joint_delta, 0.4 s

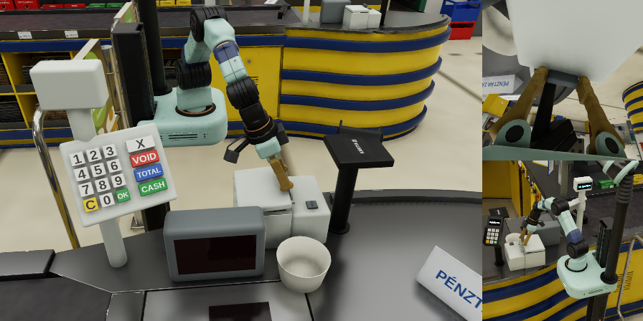R joints 71 35 90 30 51 91, 259 -315 156, 41 0 -91, 0 100 0, 50. Torso joints 808. Camera 103 -988 651, 8 83 -55, 100 -9 0

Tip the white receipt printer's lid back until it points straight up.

R534427448435625552490
